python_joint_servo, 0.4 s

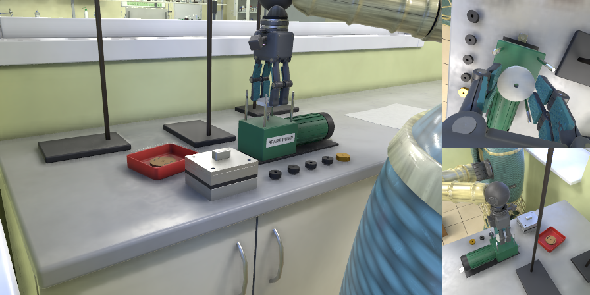R joints 124 55 75 102 -68 -98 -42, 700 -305 147, 1 0 -100, 100 -2 1, 55. Torso joints 446. Camera 33 302 320, 77 -54 -32, -57 -82 2
arm.servo_j([2.173, 0.951, 1.304, 1.783, -1.194, -1.715, -0.741])
arm.gripper.move(0.055)
torso.move(0.446)

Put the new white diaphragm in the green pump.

arm.servo_j([2.161, 0.958, 1.294, 1.800, -1.207, -1.694, -0.732])
arm.gripper.move(0.053)
